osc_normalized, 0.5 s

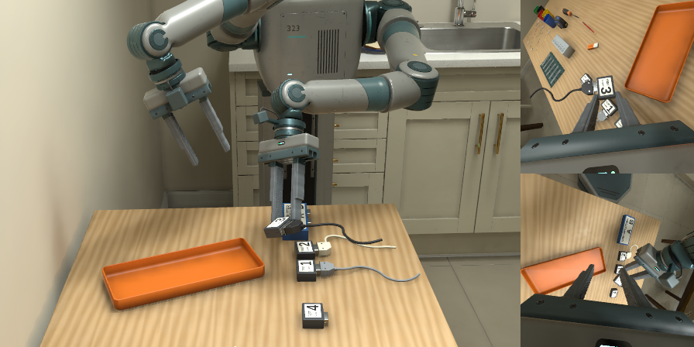R 678 -337 1049, 5 41 -91, 9 91 41, 62. L 761 -190 928, 60 -14 -79, -63 -69 -36, 39. Camera 2037 -419 1613, -90 12 -41, 14 99 -1

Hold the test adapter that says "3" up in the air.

[0.201, 0.079, -0.066, -0.113, -0.014, 0.299, 0.03, -0.228, -0.184, 0.083, 0.251, -0.076, -0.467, 0.55]
